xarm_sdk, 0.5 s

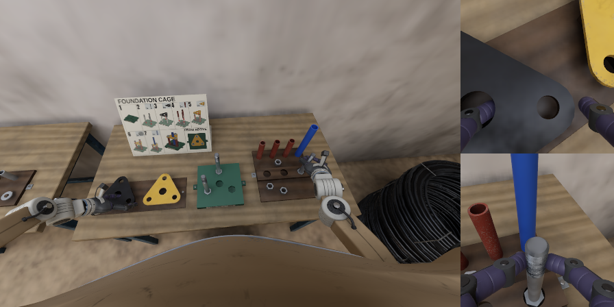R 432 -388 142, 78 -29 -56, -35 -94 0, 13, tips 0 -16 144, 0 13 145. L 358 431 25, 39 -35 -85, -50 -85 12, 78, tips 0 49 146, 0 -46 147. Base. Head -5 57. Camera 83 -6 774, 54 -5 -84, -9 -100 0
right.set_servo_cartesian([431.7, -388.1, 142.0, -179.9, -56.2, -20.6])
right.set_gripper_position(86)
right.move_thumb(0.0, -16.0, 144.1)
right.move_index(0.0, 13.4, 144.7)
left.set_servo_cartesian([358.5, 430.7, 25.0, 171.6, -30.8, -26.2])
left.set_gripper_position(524)
left.move_thumb(0.0, 48.6, 146.3)
left.move_index(0.0, -45.8, 146.8)
base.move(0.0, 0.0, 0.0)
head.move(-5.0, 57.1)

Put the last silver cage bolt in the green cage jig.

right.set_servo_cartesian([431.7, -387.8, 142.6, -180.0, -56.3, -20.5])
right.set_gripper_position(0)
right.move_thumb(0.0, 9.0, 130.4)
right.move_index(0.0, -22.0, 122.9)
left.set_servo_cartesian([356.4, 432.8, 23.6, 171.0, -30.6, -25.4])
left.set_gripper_position(349)
left.move_thumb(0.0, 32.4, 144.6)
left.move_index(0.0, -22.7, 143.5)
base.move(0.1, 0.0, 0.0)
head.move(-5.1, 57.0)
